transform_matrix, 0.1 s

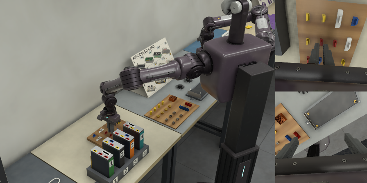R 476 -158 238, 0 0 -100, 0 -100 0, 110. L 317 555 52, -1 0 -100, 88 47 -1, 8. Base. Camera -1051 1032 1221, 77 -36 -53, -42 -91 0
right matrix: 1.000 0.000 -0.002 0.476 0.000 -1.000 -0.002 -0.158 -0.002 0.002 -1.000 0.238; gripper: 0.110
left matrix: -0.470 0.883 -0.007 0.317 0.883 0.470 -0.001 0.555 0.002 -0.007 -1.000 0.052; gripper: 0.008
base: 0.000 0.000 0.000

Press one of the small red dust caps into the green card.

left matrix: -0.469 0.883 -0.002 0.317 0.883 0.469 0.000 0.554 0.001 -0.002 -1.000 0.047; gripper: 0.009
